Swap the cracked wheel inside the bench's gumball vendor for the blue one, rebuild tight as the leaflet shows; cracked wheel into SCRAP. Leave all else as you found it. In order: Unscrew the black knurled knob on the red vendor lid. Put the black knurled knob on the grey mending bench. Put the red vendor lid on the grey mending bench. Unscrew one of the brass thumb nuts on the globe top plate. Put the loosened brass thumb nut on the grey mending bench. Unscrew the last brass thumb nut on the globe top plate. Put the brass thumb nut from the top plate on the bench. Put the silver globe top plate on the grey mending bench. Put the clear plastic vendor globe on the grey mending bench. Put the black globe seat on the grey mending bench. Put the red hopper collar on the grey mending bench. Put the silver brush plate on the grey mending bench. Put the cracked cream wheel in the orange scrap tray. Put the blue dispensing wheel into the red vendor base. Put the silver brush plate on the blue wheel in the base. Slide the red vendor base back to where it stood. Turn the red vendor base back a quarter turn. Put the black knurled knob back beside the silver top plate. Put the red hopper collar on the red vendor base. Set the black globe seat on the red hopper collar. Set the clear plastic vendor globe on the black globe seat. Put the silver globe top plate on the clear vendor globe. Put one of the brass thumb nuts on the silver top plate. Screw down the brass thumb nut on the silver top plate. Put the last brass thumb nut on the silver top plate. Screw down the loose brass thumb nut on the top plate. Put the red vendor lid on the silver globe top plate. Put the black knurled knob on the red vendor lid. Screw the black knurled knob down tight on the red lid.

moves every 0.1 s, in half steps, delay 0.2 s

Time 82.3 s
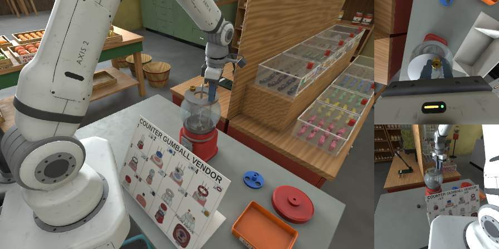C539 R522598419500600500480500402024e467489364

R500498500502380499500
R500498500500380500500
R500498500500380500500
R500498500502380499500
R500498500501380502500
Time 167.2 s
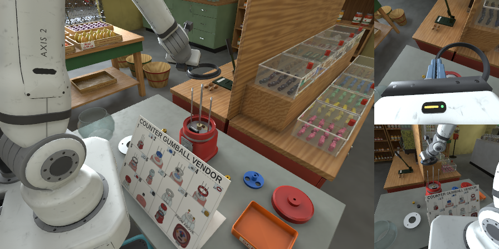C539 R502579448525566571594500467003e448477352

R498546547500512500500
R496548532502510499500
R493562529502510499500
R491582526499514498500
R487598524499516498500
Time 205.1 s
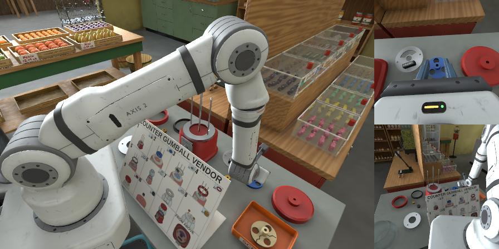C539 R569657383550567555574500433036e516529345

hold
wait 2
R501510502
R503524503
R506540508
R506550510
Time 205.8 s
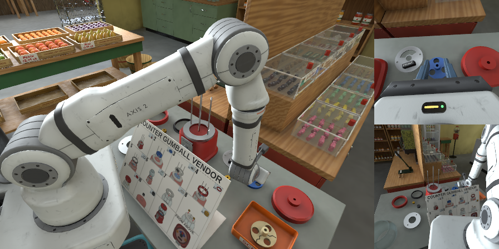C539 R570658383550567555574500433036e516529345

R505548509
R504540505
R503530503
R501524502
R501514502
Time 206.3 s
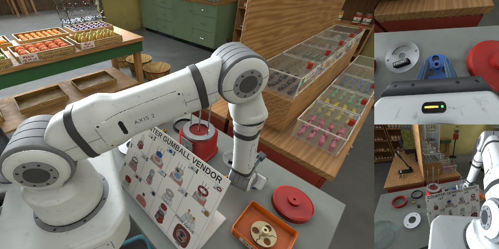C539 R571670385550567555574500433036e520540347

hold
hold
R499498498500500500464
hold
hold
hold
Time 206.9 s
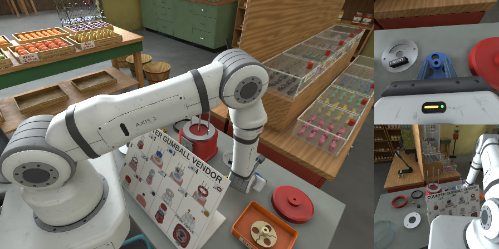C539 R571673385550567555574500433036e521544348

R500500500
hold
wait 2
R500488500
R498472501
R492448506
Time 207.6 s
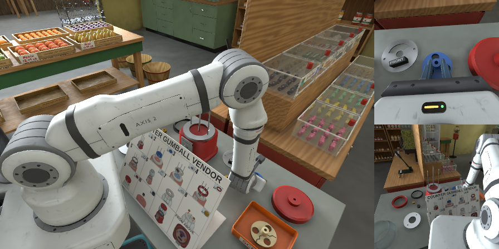C539 R571673385550567555574500433020e521544348

R483430514500502500500
R471418522500504500500
R464412528500504500500
R461410531500504500500
R461410531500506500500
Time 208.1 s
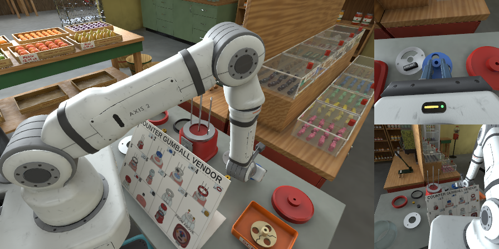C539 R568658388551567554573500432020e515530349

R461412531500506500500
R462412532500504500500
R462410532500504500500
R461410531500504500500
R459410532500504500500
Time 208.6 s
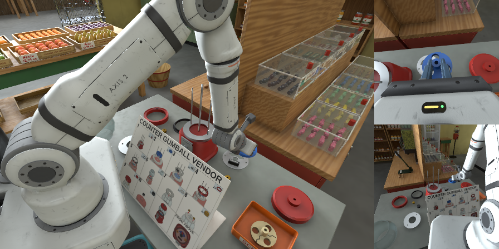C539 R557634396554567552570500428020e498507354

R461412531500506500500
R461412531500506500500
R459410532500504500500
R460410534500504500500
R462412532500504500500
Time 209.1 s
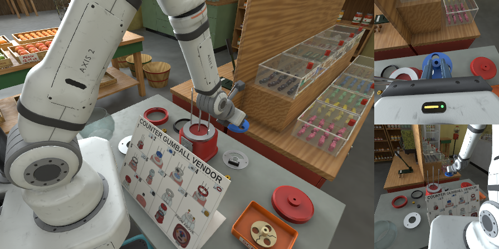C539 R546610405556567549566500425020e476489354

R461412531500506500500
R461414531500506500500
R459434532500504500500
R462454532500504500500
R462464532500504500500
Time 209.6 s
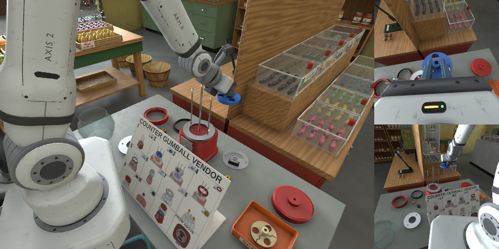C539 R535586413558567546562500422020e454477347

R448472541500504500500
R432486550498504501500
R435498547498504501500
R450504537500504500500
R470512523
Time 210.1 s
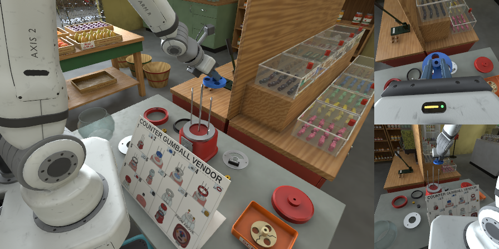C539 R521577424560567544559500420020e444475345

R485518510
R497514503
R500506500
hold
hold
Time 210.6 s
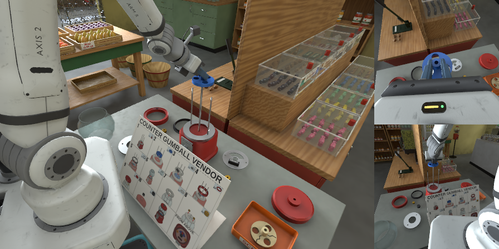C539 R514580430561567543558500418020e443476349

hold
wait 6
R498504501
R497508500502500499500
R497512500
R500512500
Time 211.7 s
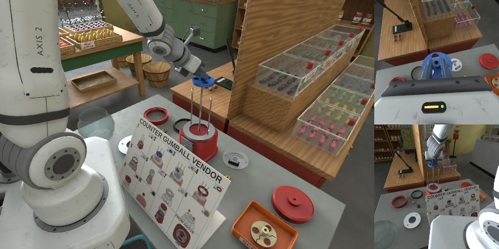C539 R514581430561567543558500418020e444476350

R500512500
R500512500
R501508502
hold
hold
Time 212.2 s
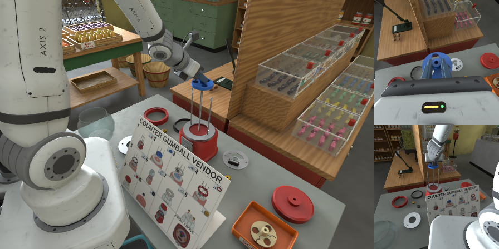C539 R514584430561566543558500418020e445477352

R500512500
R500528500
R501548502
R501564502
R500580503
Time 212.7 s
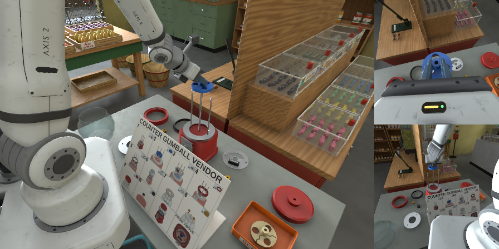C539 R514587430561566543558500418020e446478354

R500592503
R501596502
R501596502
R501594502
R500594500
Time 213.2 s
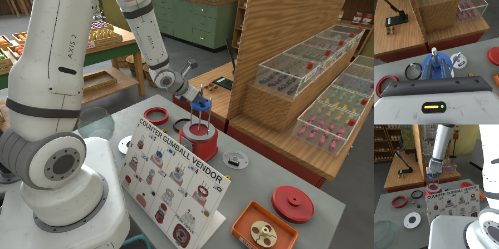C539 R514609430561566543558500418020e456487370

R500590500
R500584500
R500564500
R500544500
R500530500
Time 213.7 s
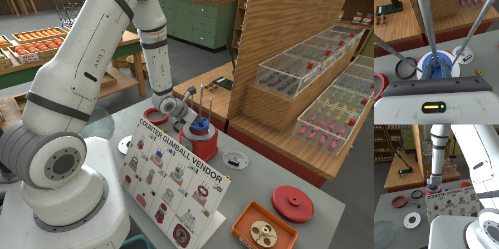C539 R514634430561566543558500418020e467505387

R500522500
R500512500
hold
R500504500500500500500
hold
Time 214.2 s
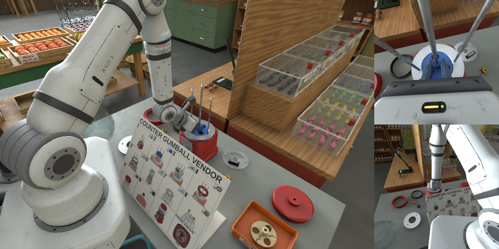C539 R514641430561566543558501418020e470511392

hold
R500504500500500500516
hold
hold
hold
hold
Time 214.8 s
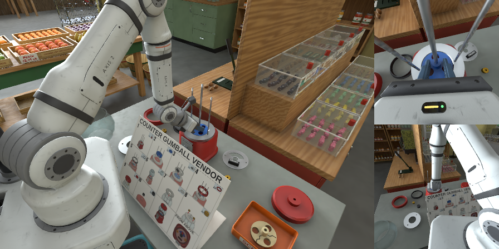C539 R514642430561567543558501418035e470512392

hold
R495488497
R487474490
R473462481
R468458472500498500524
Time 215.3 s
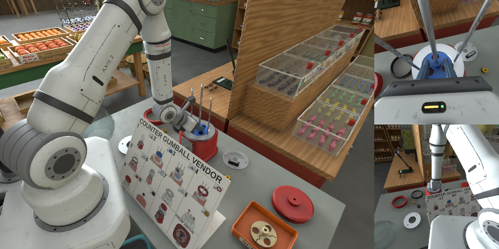C539 R513640430561566543558501418036e470511392

R486466468500494500500
R511480464500490500500
R541490452498482501500
R560496444497474503500
R572508439498470504500
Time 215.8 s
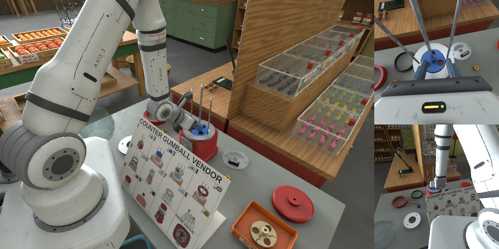C539 R511632421558567547562500422053e468502384

R578520444498468504500
R577540455497468503500
R575558468497470503500
R573570477495474504500
R570574480495478504500
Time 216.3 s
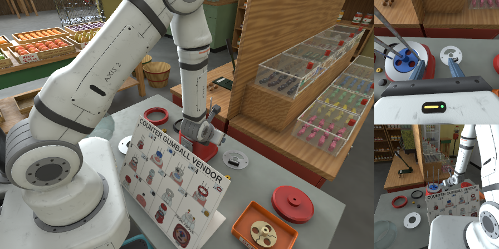C539 R531638407541569559582500442060e490505365

R564572480496484501500
R557566480496488501500
R541548486
R523530491498498501500
R510512497
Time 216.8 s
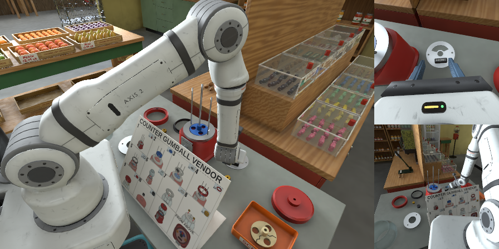C539 R549657401530573562590500457060e509523357

hold
hold
hold
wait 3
R504510507
R507522515
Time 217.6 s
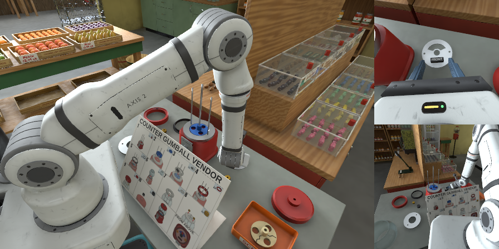C539 R551660401529573562590500457060e512527356

R513538528
R516548534500502500500
R512548529
R506540516
R504532507
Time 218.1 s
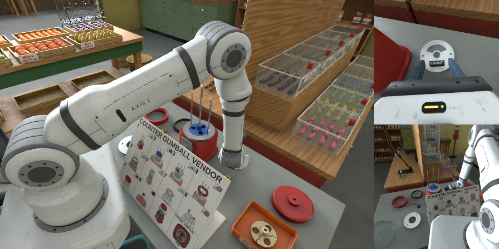C539 R553667406529573562590500456060e514535360

R503526503
R501516502
hold
hold
R498498501500502500460
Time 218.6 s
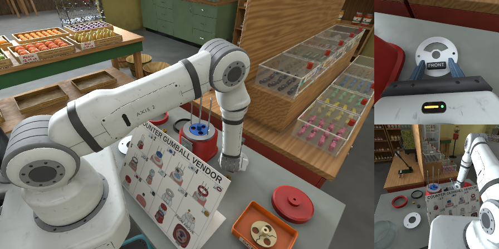C539 R555676408530573561590500456060e516543363

R498498501500502500460
R500498500500500500460
R502500499500500500460
R502500499500500500490
R499500498500500500490
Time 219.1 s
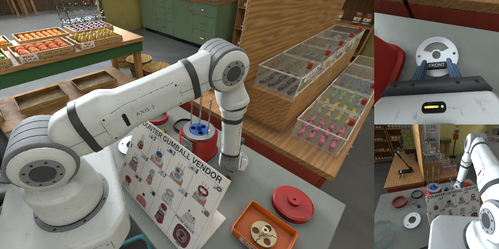C539 R554675409530573561590500456048e515543363

R499500498500500500490
hold
hold
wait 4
R500486500
R498470501
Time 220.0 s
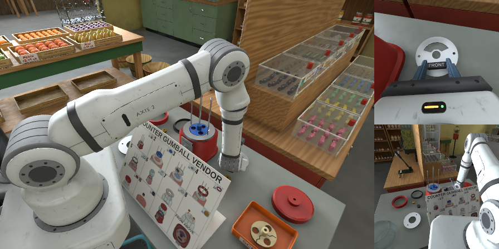C539 R554675408530573561590500456047e515543363

R497440503
R493416504502504499500
R488400505502506499500
R485394505502508499500
R484390506502508499500
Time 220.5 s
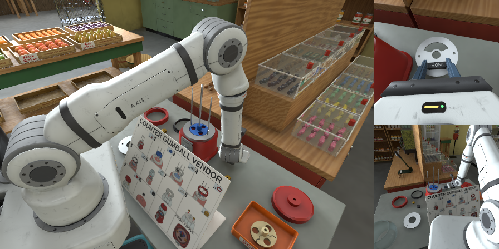C539 R553661409532573561589500454047e512532362

R484392506502508499500
R485392507503508500500
R485392507503508500500
R485390507502508499500
R482390507502508499500
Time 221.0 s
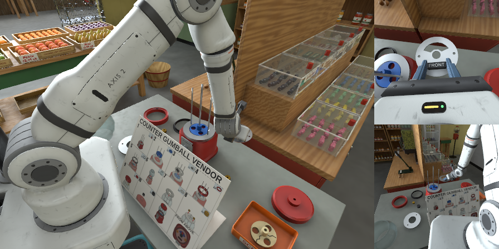C539 R549632410537572559585500447047e496507359

R484392506503508497500
R485392507503508497500
R482392507503508500500
R477394509503508500500
R462402514502508499500
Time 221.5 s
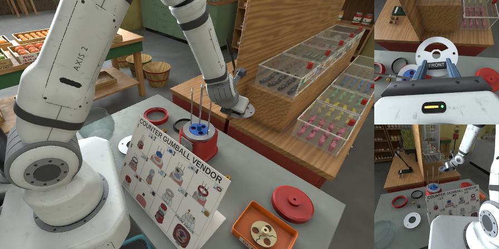C539 R545603412543570557580500440047e475488352

R447416518502510499500
R440442522502510499500
R440468522502506499500
R444482521502506499500
R446490520500506497500
